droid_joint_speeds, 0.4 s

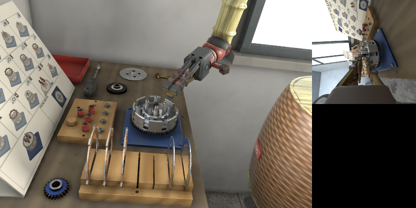R joints 43 32 44 98 71 77 -84, 468 -57 917, 41 87 -26, -11 -24 -97, 13. Torso joints 261. Base. Camera 432 551 1256, 11 -83 -55, -97 -20 12

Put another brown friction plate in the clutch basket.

[-0.06, -0.35, -0.09, 0.22, -0.05, -0.14, 0.21, 0.90, 0.000, 0.000, 0.000, 0.000]
